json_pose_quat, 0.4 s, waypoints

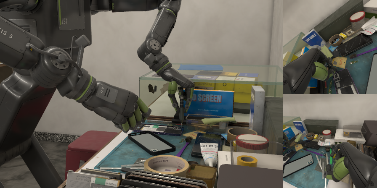R 370 -243 135, 0 65 -76, 100 0 0, 16, tips 17 25 107, 17 69 108, 6 44 74, -10 40 66, -21 39 59. L 435 92 84, 6 -7 -100, -99 -9 -5, 2, tips 17 -34 124, 16 -56 126, 6 -45 62, -10 -44 55, -20 -38 54. Base. Camera 609 -901 349, -29 93 -21, 95 30 -1
{"right": {"position": [0.370, -0.243, 0.135], "rotation": [0.242, -0.664, -0.664, -0.244], "gripper": 0.016, "thumb": [0.017, 0.025, 0.107], "index": [0.017, 0.069, 0.108], "middle": [0.006, 0.044, 0.074], "ring": [-0.010, 0.040, 0.066], "little": [-0.021, 0.039, 0.059]}, "left": {"position": [0.435, 0.092, 0.084], "rotation": [0.007, 0.738, -0.673, 0.047], "gripper": 0.002, "thumb": [0.017, -0.034, 0.124], "index": [0.016, -0.056, 0.126], "middle": [0.006, -0.045, 0.062], "ring": [-0.010, -0.044, 0.055], "little": [-0.020, -0.038, 0.054]}, "base": [0.000, 0.000, 0.000]}

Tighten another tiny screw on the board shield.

{"right": {"middle": [0.006, 0.044, 0.073], "little": [-0.021, 0.040, 0.059]}, "left": {"position": [0.435, 0.093, 0.090], "rotation": [0.007, 0.740, -0.671, 0.045], "gripper": 0.000, "thumb": [0.018, -0.052, 0.118], "index": [0.020, -0.036, 0.118], "little": [-0.020, -0.038, 0.055]}}
